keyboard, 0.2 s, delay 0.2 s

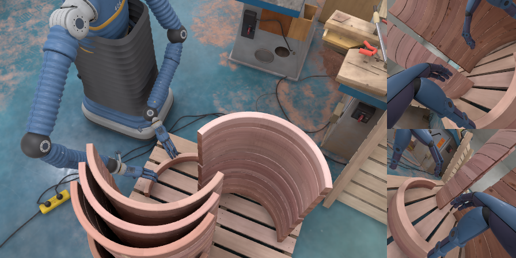R -288 1965 746, 35 94 -4, 93 -35 -12, 116, tips 15 -27 139, 23 111 143, 6 111 142, -11 112 138. L -161 1964 908, 35 86 -37, -39 50 77, 116, tips 15 27 139, 23 -111 142, 6 -111 142, -11 -111 138. Camera 2172, -1 88 47, 100 1 0

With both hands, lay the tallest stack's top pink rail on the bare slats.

esc
